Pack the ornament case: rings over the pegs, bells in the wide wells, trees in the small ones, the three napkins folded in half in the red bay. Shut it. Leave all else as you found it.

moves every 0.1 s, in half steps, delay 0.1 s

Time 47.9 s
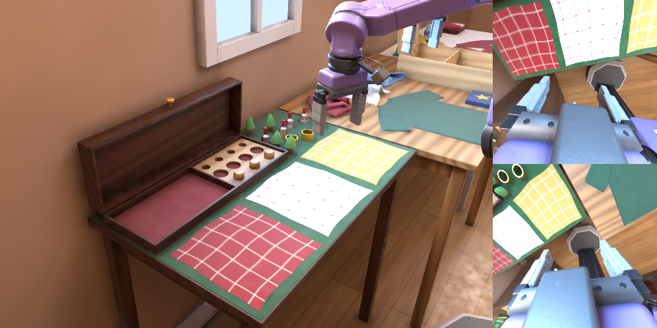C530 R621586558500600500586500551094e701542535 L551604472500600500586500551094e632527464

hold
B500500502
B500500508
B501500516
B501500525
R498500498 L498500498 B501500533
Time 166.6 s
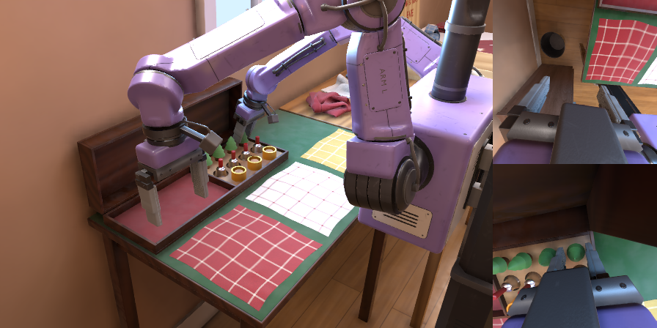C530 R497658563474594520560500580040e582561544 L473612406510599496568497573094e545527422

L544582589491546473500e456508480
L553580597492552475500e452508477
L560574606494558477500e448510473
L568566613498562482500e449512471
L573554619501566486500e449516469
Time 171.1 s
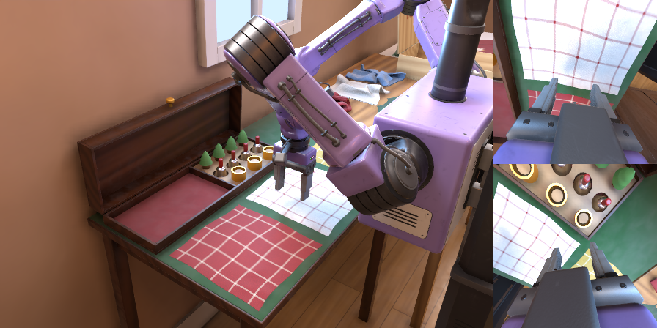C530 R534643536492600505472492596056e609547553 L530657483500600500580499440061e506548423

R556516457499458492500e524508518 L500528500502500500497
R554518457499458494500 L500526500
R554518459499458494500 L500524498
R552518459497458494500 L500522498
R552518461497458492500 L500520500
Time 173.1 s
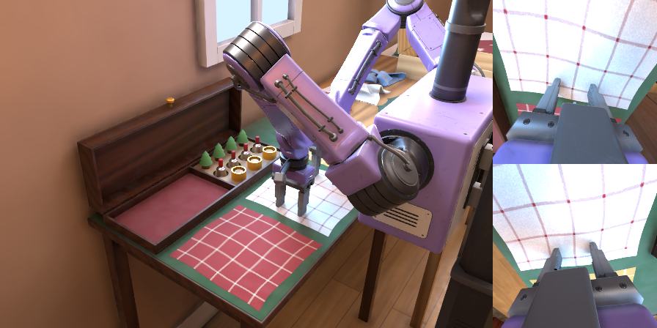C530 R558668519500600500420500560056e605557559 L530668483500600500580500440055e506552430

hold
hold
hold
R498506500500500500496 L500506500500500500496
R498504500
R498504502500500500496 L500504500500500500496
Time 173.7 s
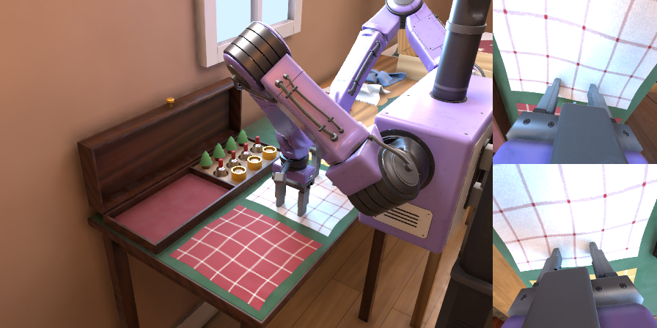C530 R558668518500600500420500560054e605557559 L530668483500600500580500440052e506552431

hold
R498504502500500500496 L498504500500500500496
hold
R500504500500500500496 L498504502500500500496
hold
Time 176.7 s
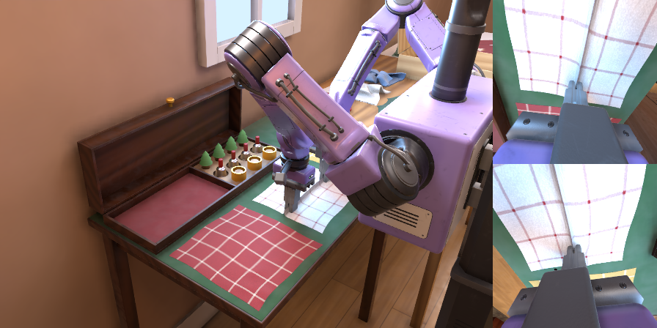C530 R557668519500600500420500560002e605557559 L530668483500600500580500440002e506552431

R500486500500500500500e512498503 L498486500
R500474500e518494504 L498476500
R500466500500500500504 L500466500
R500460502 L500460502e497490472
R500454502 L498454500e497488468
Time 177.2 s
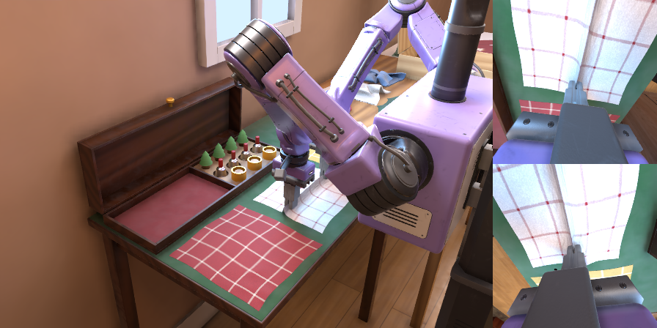C530 R557665519500600500420500560002e607556560 L530665483500600500580500440002e506550428

R498448502 L498448502
R498444502 L498444502
R500444502 L498444500
R500446500 L498446502
R500450502 L498450500
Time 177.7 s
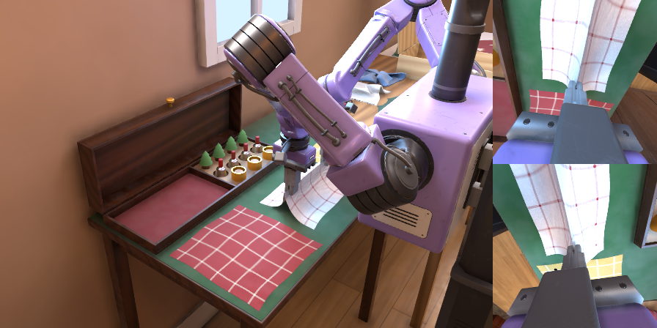C530 R557652519500600500420500560002e616551559 L530652483500600500580500440002e507546419

R498454502 L498454502
R498458502e522492496 L498456502
R498462500e518494498 L498462500
R500466500e516494498 L500466500
R500470502e514494497 L500470500
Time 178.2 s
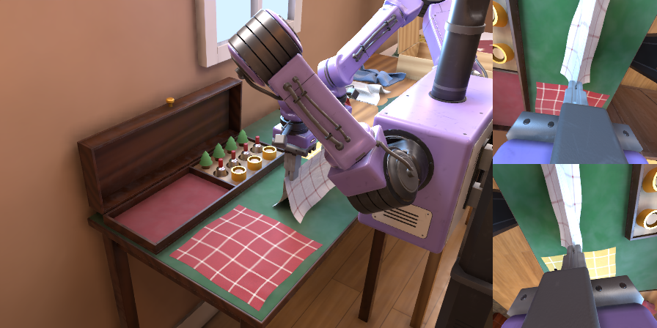C530 R557643519500600499420500560002e621549558 L529643483500600500580500440002e509544414

R500474502e512494497 L500474500
R500480502e508496497 L498482500
Re504498496
R500496500 L500496500
hold
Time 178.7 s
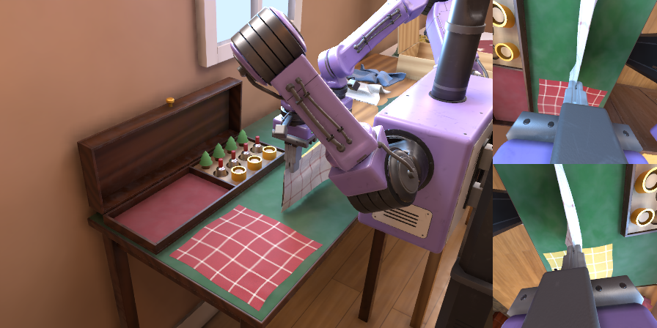C530 R556638519500600499420500560002e623548558 L529638483500600500580500440002e510543412

hold
hold
hold
hold
hold
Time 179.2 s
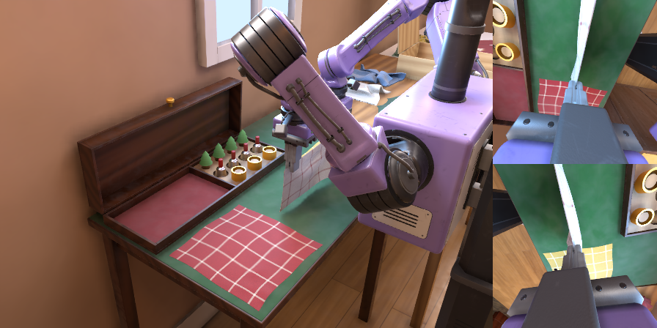C530 R556638519500600499420500560002e623548558 L529638483500600500580500440002e510543412

hold
hold
hold
hold
hold
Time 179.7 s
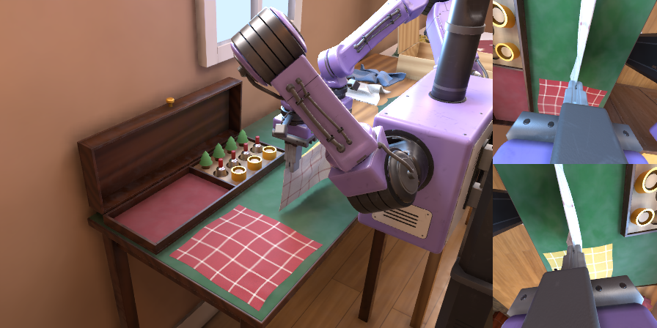C530 R556638519500600499420500560002e623548558 L529638483500600500580500440002e510543413

hold
R493498493502500500500 L492500495
R485498489 L485498489
R476496482502500502500 L476496482502500502500
R470496475502500502500 L468496475
R463494470502500504500 L463494470502500504500
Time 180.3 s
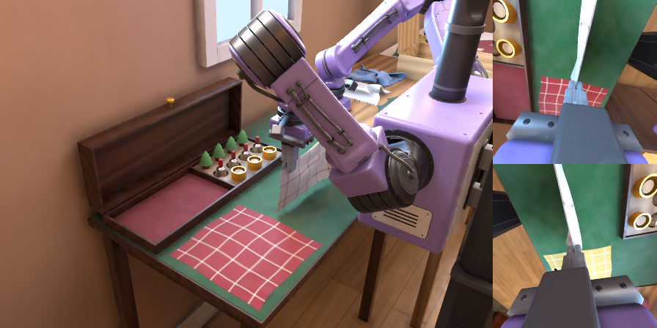C530 R554638517500600500420499560002e620547556 L527638482499600501580501440002e509543410

R457494466504500504500 L457494466502500504500e487512447
R449492461504500504500 L449492461502500504500
R444492456504500504500e443494468 L442492454504500504500
R436492450503500506500 L436492450503500506500
R433492447503500506500 L433492445503500506500
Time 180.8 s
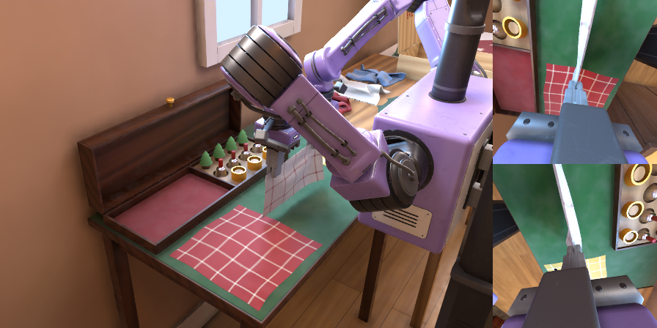C530 R542636508496600503420495560002e607544548 L515636472496600503580505440002e506547395

R431490445503500506500 L431490445503500506500
R429490443503500506500 L429490445503500506500e496542415
R427490443503500506500 L429490445503500506500e488562412
R427490443505500507500 L427490443503500506500e482582412
R427488445505500507500 L427490445503500508500e482598412
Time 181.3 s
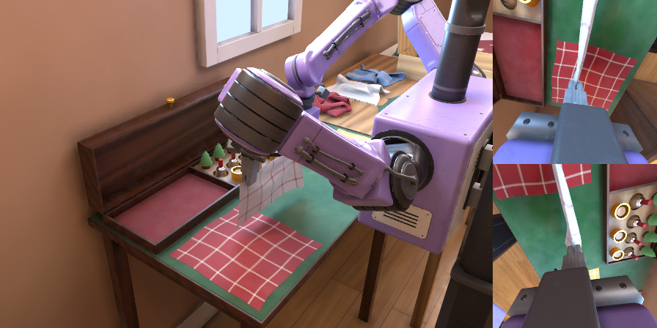C530 R527634496493600506420490560002e593544536 L500634460492599507579510440002e505558375

R427488447505500509500 L427492445503500508500e487606420
R422490452505500509500 L424492451503500508500e492606433
R419490460505500511500 L418490458505500511500e499592448
R412492472509500513500 L412492472507498513500e504566462
R409492485511500515500 L409494483509500515500
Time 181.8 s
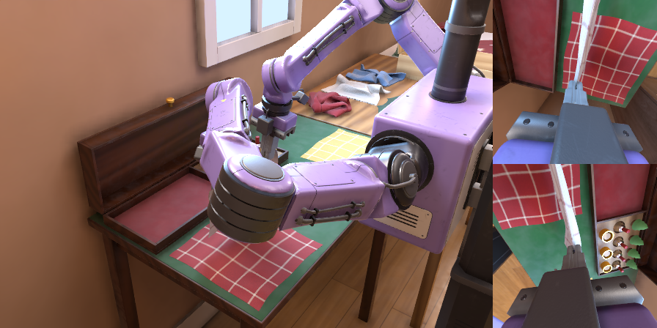C530 R512632487488599510421484559002e584546526 L485632451487599510578517440002e503576363

R407494501512500517500 L408494499510500517500
R406494515512500519500 L406496513512500517500
R407496529512500519500e466530477 L409498527512500517500
R410498540512500519500e467534483 L412498536514500519500
R413498544514500519500e471536489 L414498542514500519500
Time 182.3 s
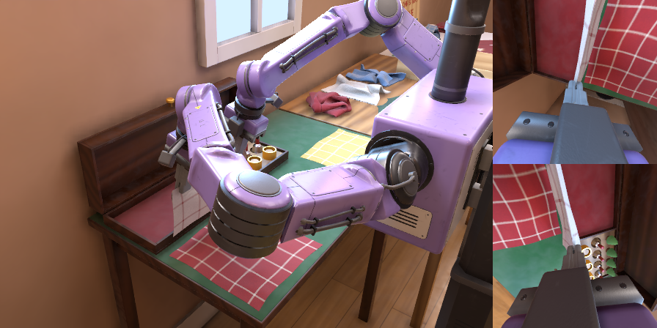C530 R492631488476595518424470557002e576552517 L465632452476595518576530442002e503580361

R417500546516500520500e470542497 L417498546516500520500
R421500547516500520500e472540497 L421498547516500520500
R425502547514500519500e474542502 L427502545514500519500
R431504546512500517500e476544504 L434504544512500517500
R438506544511500515500e478544504 L440506542511500515500
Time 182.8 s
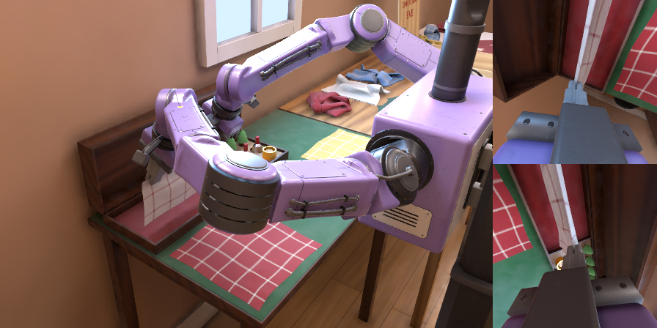C530 R474632497463588528429453553002e568563516 L446632462462588528571547447002e499576369

R444506543511500513500e480542500 L446506541509500513500
R448508541509500513500e482542500 L450508539509500511500
R454508538509500511500e484542502 L456508536509500511500
R458508536507500511500e484540504 L461508532509500509500
R463506533507500509500e488538503 L465506531507500509500
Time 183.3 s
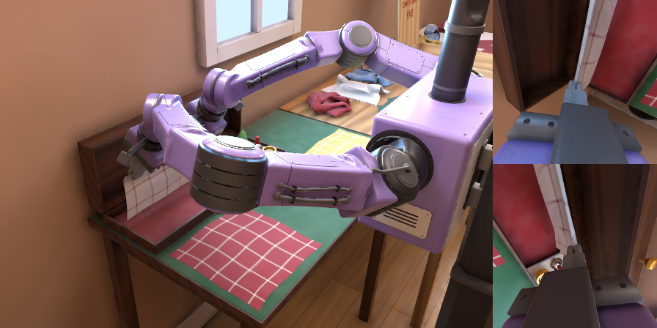C530 R463634505456583533433445550002e564572516 L435634469455583533566556450002e495575376

R467506529507500509500e488536503 L469506527505500509500
R474506524e490532499 L474506524505500509500
R478506520505500507500 L478506520505500507500
R482504516 L483504514
R485502513504500504500 L485502511504500504500
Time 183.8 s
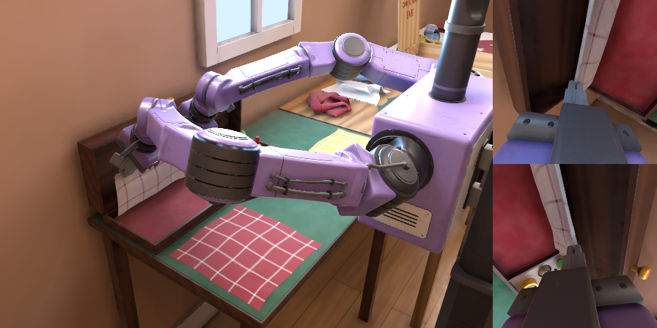C530 R457635510452580536436440548002e562578516 L430635474452580536564560452002e493574380

Re496514500 L491500507
L496500504
R500500502
hold
hold
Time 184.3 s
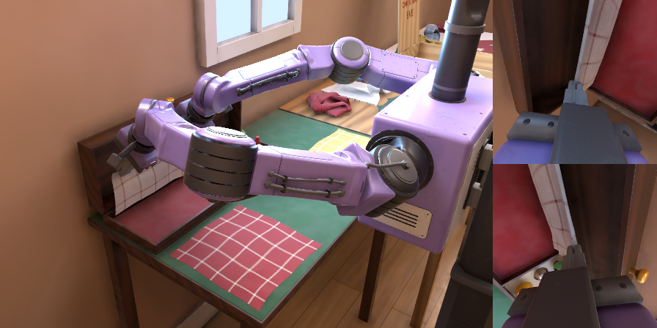C530 R455635511451579537437439547002e562580516 L428635475450579537563562453002e493575382

L500500500
hold
hold
hold
hold
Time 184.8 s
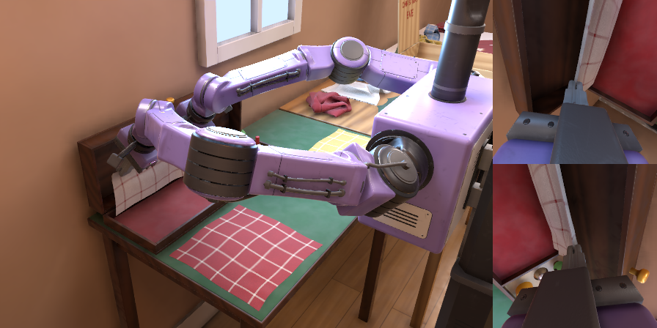C530 R455635511451579537437439547002e562580516 L428635475450579537563562453002e493575382

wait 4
R498504504 L498504504
R495510506 L495510506
R495516506e496520504 L496516504
R500520502e497518508 L500520500
R509522495e503508514 L509522495
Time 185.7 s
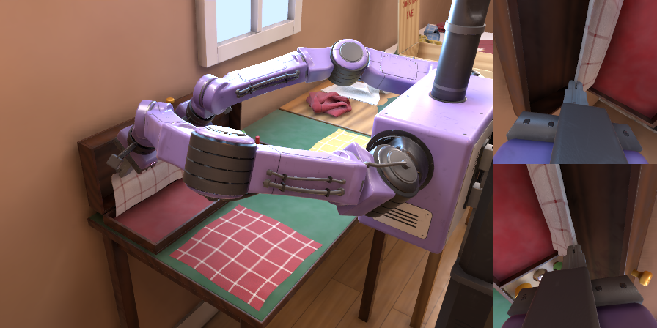C530 R455637511451579537437439547002e561582516 L428637476450579537563562452002e492575383

R517522490e502500516 L517522488
R522522484e505492515 L522522484
R522522484 L524522484
R522524484 L522524484
R522526484 L522526484
